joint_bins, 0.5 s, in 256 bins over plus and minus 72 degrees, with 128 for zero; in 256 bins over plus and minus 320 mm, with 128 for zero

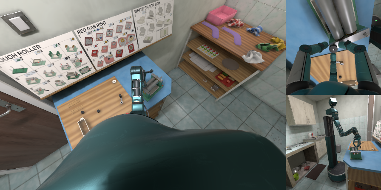R joints 17 23 92 -8 -76 -169, 541 -159 117, 0 0 -100, -87 49 0, 33, tips 0 -25 152, 21 12 152, -21 12 153. Torso joints 756. Base. Camera 91 -22 812, 45 -16 -88, -34 -94 0

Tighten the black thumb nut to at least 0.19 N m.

126 129 127 120 127 140 39 128 130 128 126 127 128 130 127 128 128 128 128 128
